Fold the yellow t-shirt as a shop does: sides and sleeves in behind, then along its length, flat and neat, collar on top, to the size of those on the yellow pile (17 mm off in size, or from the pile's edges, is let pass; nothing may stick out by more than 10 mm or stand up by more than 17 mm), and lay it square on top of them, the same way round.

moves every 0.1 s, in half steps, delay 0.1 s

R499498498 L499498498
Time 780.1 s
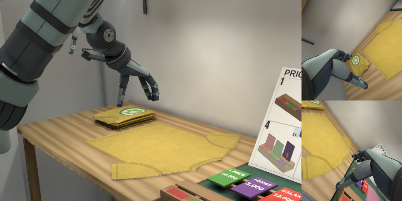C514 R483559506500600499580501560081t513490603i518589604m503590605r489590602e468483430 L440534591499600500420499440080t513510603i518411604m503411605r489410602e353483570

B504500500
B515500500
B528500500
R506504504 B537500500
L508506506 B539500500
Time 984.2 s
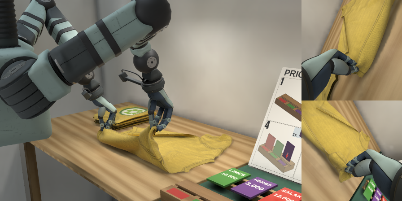C514 R495586530474594476570535563000t513532605i518542605m504540606r490538602e494503465 L451603590477597493407476474000t513468605i519457606m503458607r490461602e403496614

R512510511499486503500 L503502503499492504500
R515512512499488503500 L506502504499492504500
R517512513498488501500 L506502504497492505500
R516514511498486501500 L503504503498492507500
R515516512497486503500 L505504503500492506500
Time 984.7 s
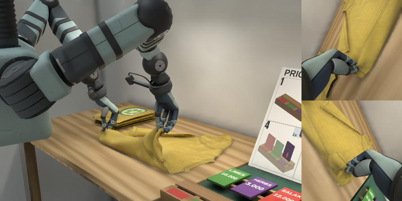C514 R500589534476593472561537570000t513532605i518542605m504540606r490538602e494505468 L452604591473596490410471467000t513468605i519457606m503458607r490461602e406495613

R517518513497486503500 L505504503497490505500
R517520513497486503500 L505504503497490505500
R516522511496486501500 L503506503497492505500
R516520511496488501500 L505504503497492505500
R515520512497488503500 L505504503497492505500
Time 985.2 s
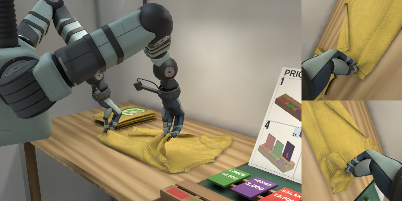C514 R504595537477591465550542576000t513532605i518542605m504540606r490538602e495509474 L454605593469594485415465461000t513468605i519457606m503458607r490461602e411496611

R514522510497488503500 L504504501497492505500
R514520510496488501500 L503504501497492505500
R512520511496488501500 L503504501497492505500
R511520509496488501500 L503506501497494505500
R511518507496488501500 L503506501499494504500
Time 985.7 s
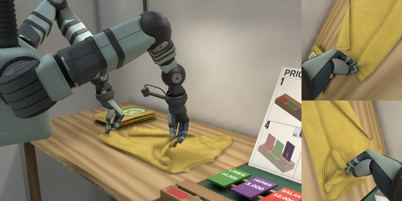C514 R509601541479589459540546579000t513532605i518542605m503540606r490538602e494513481 L455607594465592480420460455000t513468605i519457606m503458607r490461602e414496610

R511516507496490501500 L503504501499494503500
R509516508498492501500 L502502499497494503500
R506516506498492501500 L500504500497494503500
R508514504498492501500 L500504500499496503500
R505512503498494501500 L500502500499496504500
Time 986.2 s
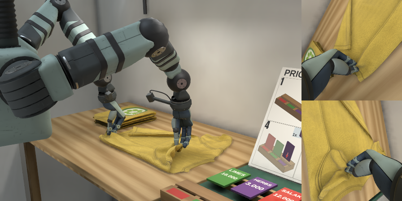C514 R512605543482587455532549581000t513532605i518542605m503540606r490538602e493517488 L456609594463590476424456452000t513468605i519457606m503458607r490461602e416498610

R505510503498494501500 L502500499
L501500497
hold
L497498499500498500500
hold
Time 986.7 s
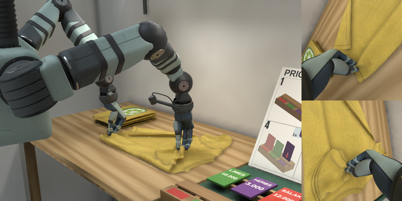C514 R513607544483587453529550582000t513532605i518542605m503540606r490538602e492519490 L456609594462589476425455451000t513468605i519457606m503458607r490461602e417498610

L499498498500500500500
hold
R499500498
R502500499
R503500501 L499498498500498500500
R503500503500498500500
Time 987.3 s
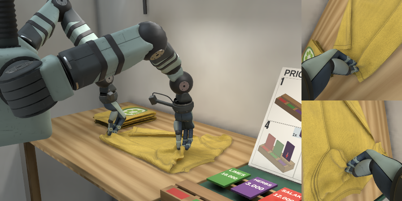C514 R513607544483587453529550582000t513532605i518542605m503540606r490538602e492520491 L456609594462589475425455451000t513468605i519457606m503458607r490461602e417498610

R504500505 L499498498500498500500
R506500504 L500500500500498500500
R506500504 L500500500500498500500
R505500503500498500500 L499498498500498500500
R503500503 L499498498500498500500
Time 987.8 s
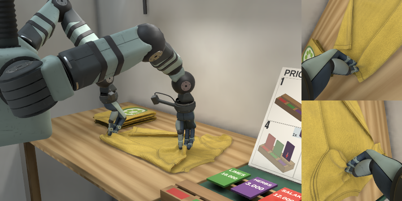C514 R515608546484587453529550582000t513532605i518542605m503540606r490538602e491521493 L456609595462589474426454450000t513468605i519457606m503458607r490461602e417498610

R503498503 L499498498500498500500
L499498498
hold
R499500498
hold
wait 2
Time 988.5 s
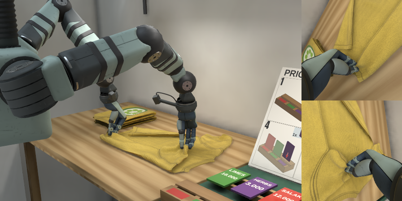C514 R516608547484587453528550582000t513532604i518542605m503540606r490538602e490522495 L456609595463589474427454449000t513468605i519457606m503458607r490461602e417498610

hold
Rt505536478i496476486m501488492 L499498498t506460476i496525486m502514492
R499496496t503524487i498487493m500497496r499506501 L499496498t503473486i498514493m501505495r499494501
R499496496502500499500t501501497i499506499m500512499r499516501 L499496498501500497500t501498497i499496499m500489500r499484501
R499496498504500499500t500486500i500517501m500522501r499521500 L499496498503500497500t500514499i500484500m500483499r500482500
R499496498504500499500t500482501i499519500m501520501r501515499 L499496498503498497500t501517499i502482499m501485499r500483499
R497496499504500499500t500481501i499518499m501515499 L499496498503500497500t500519500i501483499m501487499r501490499
R497498499506500498500t500491501i499507499m500505499r501505499 L499496498503500497500t500508500i500493499m501494499r500493499
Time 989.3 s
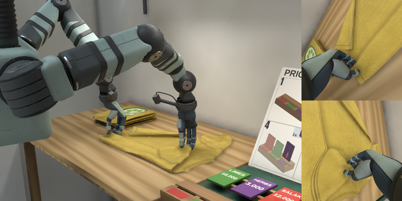C514 R516607547484588454528548583025t512521604i518558606m503560606r489558602e491521493 L457609595465590475426457448024t513479604i518442605m503442605r489442603e417498610

R499498498506500498500t500498500m500501499r500504500 L499496498503500495500i500499500m500497500
R501498497508500497500i500498500 L499498498506500492500
R499500498511500496500m500499500 L499498498507500489500t500499500
R499500498517502494500e519506464 L499498498510500486500
R499500498521502493500 L499500498513500483500
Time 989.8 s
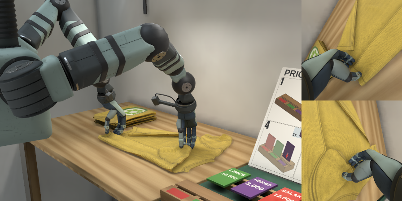C514 R516608548487591462530540586033t512516604i517562605m504562605r489562602e493520489 L457608595471594479423465446033t513484604i518438605m503438605r489438602e416497610

R501500497523502492500 L499500498514500480500
R501502497525502492500 L500500500514500480500
R499502498525504492500 L500500500514500480500
R500500500525504492500 L502500499514500480500
R500498500524504490500 L502498499514500478500
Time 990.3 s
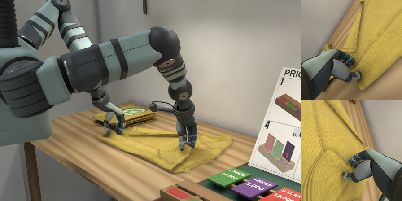C514 R517608549494598483535518592033t512517604i517562605m504562605r489562602e499522476 L458609596489599492419487443033t513483604i518438605m503438605r489437602e417498610

R502498499524504490500 L500498500514500480500
R502498499525504492500 L501500502516500480500
R502498499526504489500 L503500501516500480500
R502500499526504489500e509530457 L504498501514500480500
R504500499524504490500 L504498501513500481500
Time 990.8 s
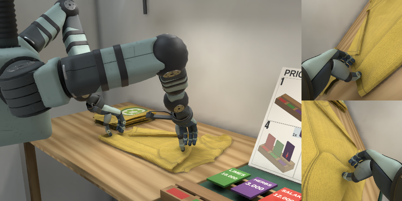C514 R518608550503600506539493592033t512517604i517562605m504562605r489562602e501525464 L459609597508599506419510443033t513483604i518438605m503438605r489437602e424501608

R504500501520504491500 L505500503511500484500
R504500505516506492500 L505500503510500486500
R504500507515506493500 L506498504509500489500
R507500508511504496500 L508498504506500492500e547522459
R508498512509504495500 L508500506506500492500e547528459
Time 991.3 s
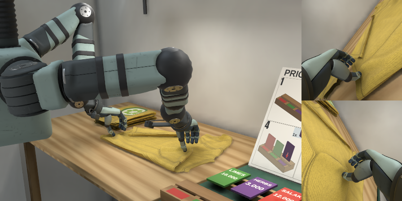C514 R519609552511597523542475587033t512517604i517562605m504562605r489562602e503532457 L462608599521596515421526445033t513483604i518438605m503438605r489437602e438506599

R508498516509504495500 L508498506506500492500e549534456
R508500518509504495500 L510498505504500492500e535532467
R510498518508504497500 L510498505504500492500e521522487
R510498516506502498500 L508500506e503504497
R507498515 L504500507e490484501
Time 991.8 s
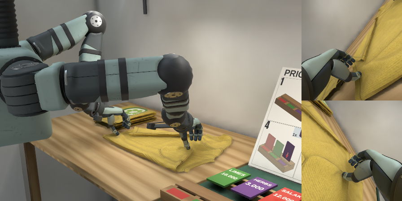C514 R523608557515594529544467584033t512517604i517562605m504562605r489562602e503535459 L465608601527594519423533446033t513483604i518438605m503438605r489437602e448513591

R506496513 L500500506501498502500e480462503
R505492509 L503496503499502503500e470446498
R506488506498502501500 L504492499497504503500e475442483
R506484506496502501500 L505486496497506505500t500499501e490450463
R504482507494500502500 L511478494497510505500e494458458
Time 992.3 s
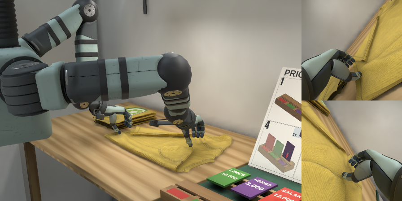C514 R525607560515595529544468584033t512517604i517562605m504562605r489562602e503535462 L466608603526595519422532446033t513483604i518438605m503438605r489437602e442502590

R504478507493500504500 L513470496496512506500e479458482
R504472507489500506500 L511468496492512509500
R503468508487500506500 L509468497491512511500
R502470506489500506500 L508470497493512511500t500500499
R503482501 L503482497496508506500
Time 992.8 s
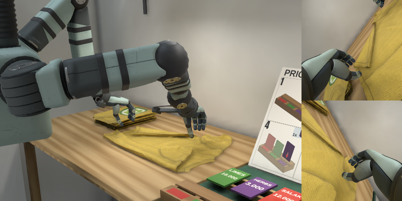C514 R526600562511597520546477586033t512517604i517562605m504562605r489562602e502529466 L469600602520597511414523454032t513482605i518438605m503438605r489437602e436490585

R502496499498500501500 L499494498
R499500498
hold
R496498495498500501500
R488498489493504504500 L501500497500496500500
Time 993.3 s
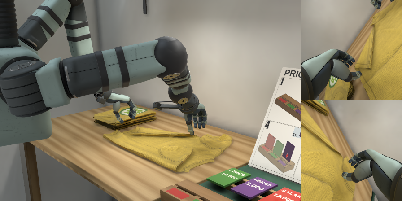C514 R527599562510598518546479586033t512517604i517562605m504562605r489562602e501527468 L470599602518598509413521455032t513483604i518438605m503438605r489437602e432487586

R478498484487506506500 L503500497500492500500
R474498479485508507500 L503500497499490503500
R471498476484508510500 L503500495499488503500
R468498475482508510500 L504502494499488503500
R466500474481510513500e494488515 L505502496499486503500
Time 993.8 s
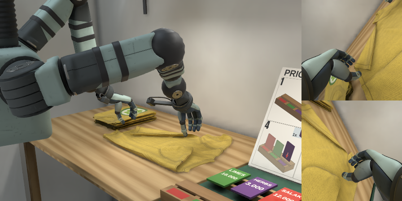C514 R521599556503600505552494585033t512517604i517562605m504562605r489562602e500523469 L471599602516598510417519448032t513483604i518438605m503438605r489437602e437487577

R464498474481510513500e494490515 L505502496499486503500
R464498474481510513500 L507502496497484503500
R464498474483510512500 L507502496497484503500
R463500472483510512500 L507500496498484501500e513508470
R461500473485510511500 L507502496498482501500e509506482
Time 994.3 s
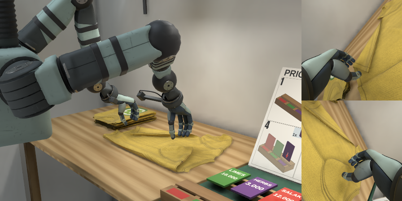C514 R511599549491599489560514579033t512517604i517562605m504562605r489562602e498518472 L473600601512599510424515436032t513483604i518438605m503438605r489437602e442489565

R462502475485510511500 L508502497499482503500e506506487
R461504473486510513500 L506502498497482503500e506504492
R459508474487510513500 L505502496497484503500
R463512477489508510500 L507502496498484501500e506506498
R466514480490508508500 L507502496498484501500e504506505
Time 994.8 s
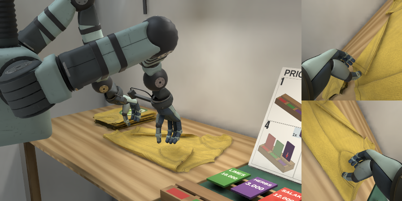C514 R500600541479595477564531570033t512517604i517562605m504562605r489562602e497516475 L475601601508599509435512425032t513483604i518438605m503438605r489437602e444490561

R474512486492506507500 L506502498497484503500e503504508
R482512489 L505502496497484503500e503504508
R489514493499502503500 L505502496498486501500
R494514496 L503500497498486501500e503506509
R497512497500500500500 L503500497498488501500
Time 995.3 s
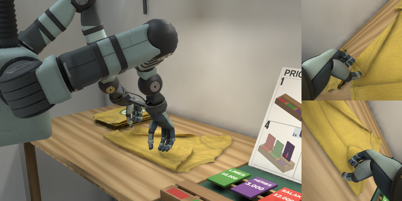C514 R495604538473593473565538566033t512517604i517562605m504562605r489562602e497518476 L477602600505600508447509416032t513483604i518438605m503438605r489437602e445491562

R497512497 L504502499496488501500
R497512499 L504502499498490501500
R497510499 L503500497498492501500e503504509
R497504497 Le500502513
R494500496
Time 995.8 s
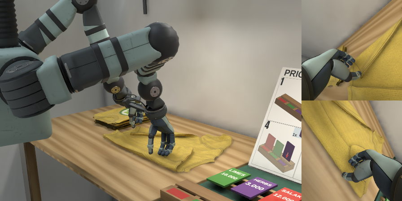C514 R495607538474593473565537566033t512517604i517562605m504562605r489562602e498520477 L478602599503600506455507411032t513483604i518438605m503438605r489437602e445492563

R492498494
R490498491
R490498489
R490498491
R489498491
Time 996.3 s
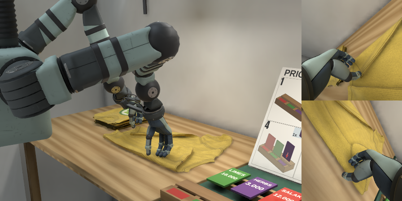C514 R493607536474593473565537566033t512517604i517562605m504562605r489562602e498519475 L478602599503600506455507411032t513483604i518438605m503438605r489437602e445492564

R489500493
R492500494
R494498496
R497498497
hold
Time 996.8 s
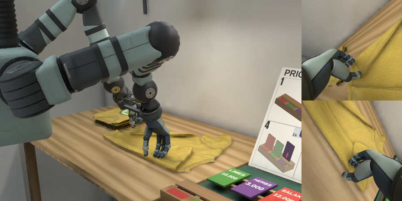C514 R491607535474593473565537566033t512517604i517562605m504562605r489562602e498519475 L478602599503600506455507411032t513483604i518438605m503438605r489437602e445492564

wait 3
R498498501
hold
hold
R497502499
R497504499
R497504497
R495502497
R494500494
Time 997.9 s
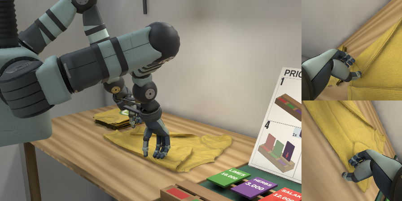C514 R491608535474593473565537566033t512517604i517562605m504562605r489562602e498519475 L478602599503600506455507411032t513483604i518438605m503438605r489437602e445492564

R491498492
R490498491
R490498491
R491500492
R491500492
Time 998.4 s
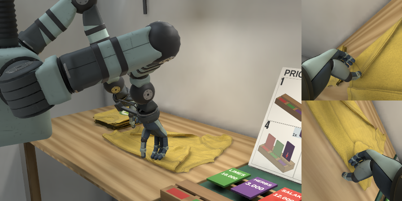C514 R489608533474593473565537566033t512517604i517562605m504562605r489562602e498519474 L478602599503600506455507411032t513483604i518438605m503438605r489437602e445492564

R492500494
R494498496
hold
hold
hold
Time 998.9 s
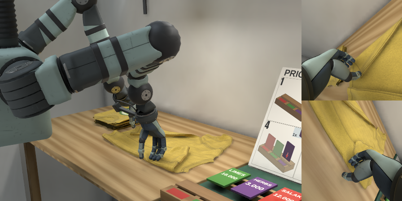C514 R488608532474593473565537566033t512517604i517562605m504562605r489562602e498519473 L478602599503600506455507411032t513483604i518438605m503438605r489437602e445492564

R497500497
R494500496
R494500494
R494498494
R494498494
R494498496
